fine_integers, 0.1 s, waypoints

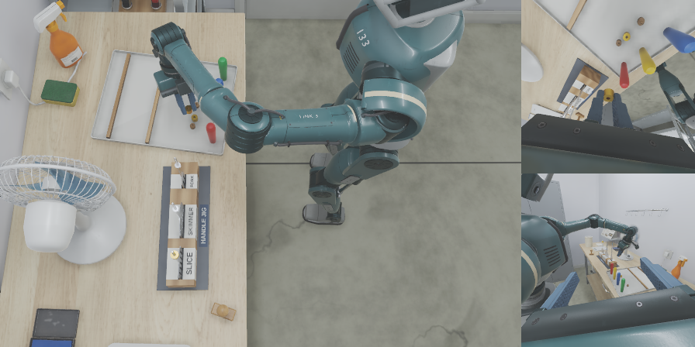R 275 -286 1283, 27 96 -7, 93 -25 27, 110. L 515 200 1092, -20 33 -92, -83 -56 -2, 17. Base. Camera 267 732 2235, 3 -32 -95, -99 -17 3
27489,-28601,128258,-13567,-13438,-15526,11000,51479,19976,109211,-25551,13522,4989,1658,0,0,0

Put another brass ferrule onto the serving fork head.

27488,-28629,128287,-13570,-13438,-15530,11000,50972,22933,112211,-23627,16085,4591,0,-37,-42,3
